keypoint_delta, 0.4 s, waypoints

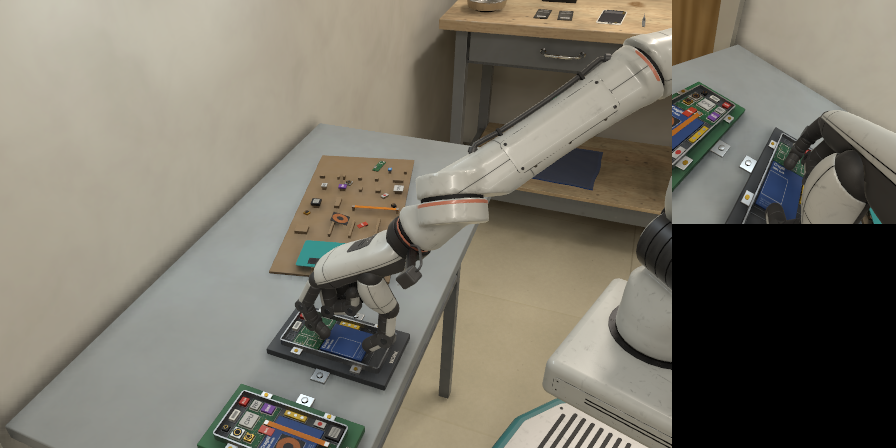R -21 676 663, -6 99 -11, -91 -1 42, 33, tips 22 30 164, 22 104 166, 9 64 89, -15 61 79, -31 60 72. Base. Camera 706, -3 57 82, 100 5 0

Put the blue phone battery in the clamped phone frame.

R500502500486499506514500494t501507498i501494498m500500500r500500500l501500500 B500500500
